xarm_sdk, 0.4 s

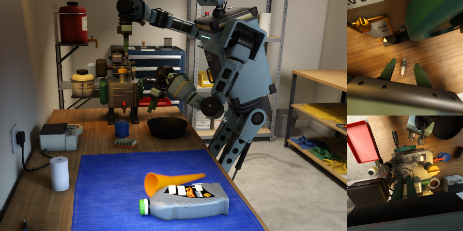R 566 5 1144, 0 0 -100, -4 100 0, 10. L 442 87 845, 29 -17 -94, -49 -87 0, 49. Base. Camera 685 1890 1353, -19 -94 -29, -98 19 2
right.set_servo_cartesian([566.1, 5.3, 1144.1, 179.9, 0.2, -177.8])
right.set_gripper_position(75)
left.set_servo_cartesian([442.0, 86.9, 845.4, 179.7, -19.7, -29.5])
left.set_gripper_position(375)
base.move(0.0, 0.0, 0.0)

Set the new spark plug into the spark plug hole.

right.set_servo_cartesian([564.8, 7.0, 1145.7, 179.7, -0.1, -144.9])
right.set_gripper_position(0)
left.set_servo_cartesian([441.9, 87.0, 845.5, 179.7, -19.8, -29.6])
base.move(0.0, 0.2, 0.0)
